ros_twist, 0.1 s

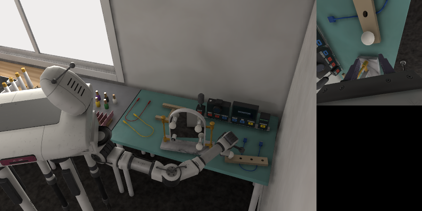R 891 82 94, 2 44 -90, -33 -84 -43, 54. Base. Camera 482 -970 1415, 4 75 -66, 99 -12 -8

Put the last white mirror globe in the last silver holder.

twist: {linear: {x: 0.108, y: -0.006, z: 0.017}, angular: {x: -0.94, y: -0.23, z: 1.22}}
gripper: {position: 0.054}
cmd_vel: {linear: {x: 0.000, y: 0.000}, angular: {z: 0.00}}
